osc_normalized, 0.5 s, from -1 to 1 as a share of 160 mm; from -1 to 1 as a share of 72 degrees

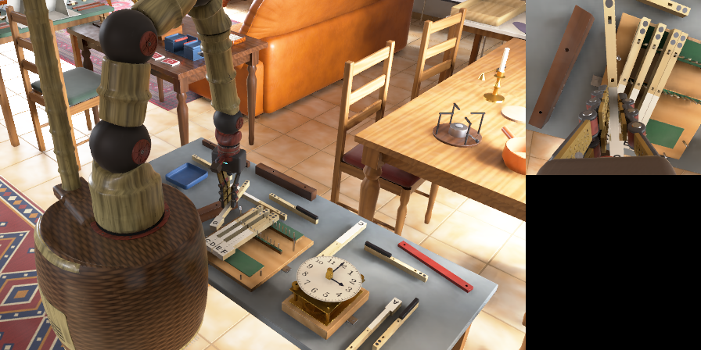R 412 129 122, 0 0 -100, 48 -88 0, 11. Base. Camera -385 -969 1095, 54 64 -54, 77 -64 2

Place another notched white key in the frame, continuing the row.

[0.021, -0.611, -0.135, -0.001, -0.002, -0.246, 1.00, 0.000, 0.000, 0.000]
